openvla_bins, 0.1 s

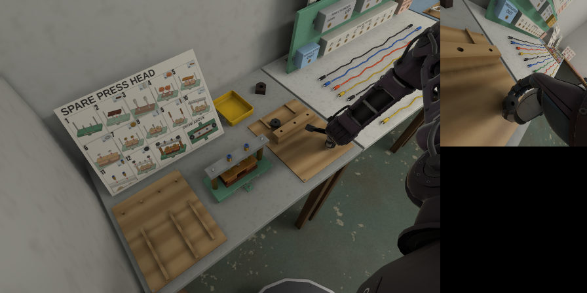R 357 -15 865, 6 57 82, 53 -71 46, 27, tips 13 20 104, 20 58 105, 5 60 105, -8 34 49, -18 33 44. Base. Camera 741, -6 -58 -81

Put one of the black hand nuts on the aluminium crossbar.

116 124 118 127 122 118 37 128 128 128 128 128 128 128 128 128 128 128 128 128 129 128 128 128 128
